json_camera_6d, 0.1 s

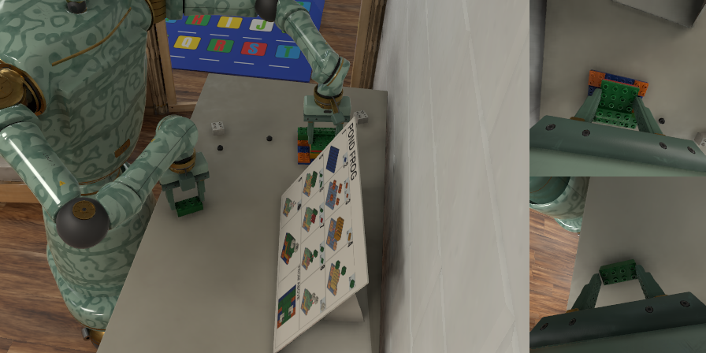R -186 55 1372, 0 70 72, 92 -28 27, 61. L 151 -96 1468, 0 71 70, -100 -2 2, 56. Base. Camera 1790, 0 -70 -71
{"right": {"position": [-0.186, 0.055, 1.372], "rotation": [-0.390, -0.659, 0.643, 0.921, -0.281, 0.270], "gripper": 0.061}, "left": {"position": [0.151, -0.096, 1.468], "rotation": [-0.027, 0.704, -0.709, -1.000, -0.020, 0.018], "gripper": 0.056}, "base": [0.000, 0.000, 0.000]}

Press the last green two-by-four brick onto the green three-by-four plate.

{"right": {"position": [-0.183, 0.056, 1.372], "rotation": [-0.389, -0.660, 0.642, 0.921, -0.278, 0.272], "gripper": 0.061}, "left": {"position": [0.150, -0.095, 1.469], "rotation": [-0.027, 0.715, -0.698, -1.000, -0.021, 0.017], "gripper": 0.046}, "base": [0.000, 0.000, 0.000]}
